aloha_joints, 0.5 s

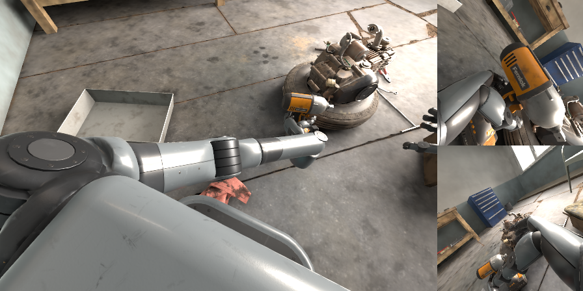R joints -23 78 -2 122 20 4 122, 541 -289 409, 38 86 -33, 92 -37 9, 96, tips 17 -13 122, 29 106 123, 6 107 125, -18 107 121. L joints 49 -12 -45 32 127 60 20, 713 -71 170, 93 -35 -11, -31 -92 26, 60, tips 17 -8 124, 27 -84 125, 6 -86 125, -17 -93 121. Torso joints 18. Camera 111 29 757, 46 22 -86, 44 -90 0
[0.863, -0.216, -0.781, 0.559, 2.213, 1.046, 0.341, 0.63, 0.017, -0.008, 0.124, 0.027, -0.084, 0.125, 0.006, -0.086, 0.125, -0.017, -0.093, 0.121, -0.400, 1.364, -0.033, 2.122, 0.348, 0.067, 2.127, 1.00, 0.017, -0.013, 0.122, 0.029, 0.106, 0.123, 0.006, 0.107, 0.125, -0.018, 0.107, 0.121, 0.018]

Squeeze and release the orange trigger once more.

[0.865, -0.219, -0.780, 0.555, 2.212, 1.044, 0.343, 0.37, 0.017, -0.027, 0.122, 0.026, -0.070, 0.124, 0.006, -0.074, 0.124, -0.016, -0.084, 0.121, -0.405, 1.362, -0.027, 2.127, 0.347, 0.063, 2.128, 1.00, 0.017, -0.013, 0.122, 0.029, 0.106, 0.124, 0.006, 0.107, 0.125, -0.018, 0.107, 0.121, 0.018]
